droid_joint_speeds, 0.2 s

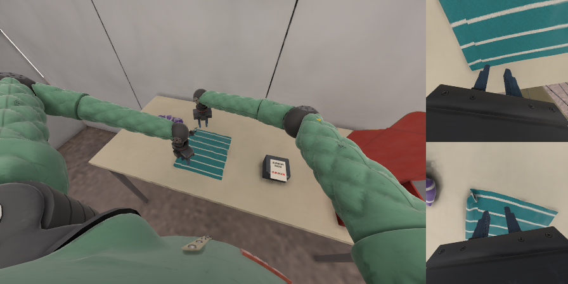R joints 76 -4 -95 66 79 -81 45, 786 297 76, 0 0 -100, 45 -89 0, 32. L joints 89 65 -121 134 66 -69 49, 499 293 77, 0 0 -100, -42 -91 0, 32. Torso joints 760. Base. Head 17 49. Camera 140 31 716, 62 19 -76, 30 -96 0

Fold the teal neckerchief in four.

[0.05, 0.19, -0.09, 0.24, 0.05, 0.07, -0.56, 0.71, -0.01, -0.25, 0.00, -0.01, 0.00, 0.00, -0.36, 0.71, -0.002, 0.000, 0.000, 0.00, 0.00, 0.00]
